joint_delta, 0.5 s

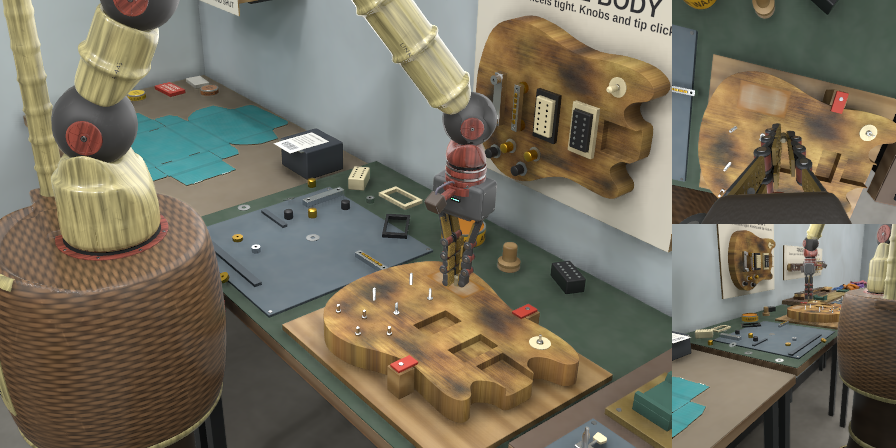R joints 27 25 26 92 1 37 -53, 543 -262 940, -1 1 -100, 42 -91 -2, 8. Torso joints 287. Base. Camera -166 -1270 1695, 38 79 -47, 90 -44 -2

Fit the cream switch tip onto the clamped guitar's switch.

R580633442330494588437492 B500500500
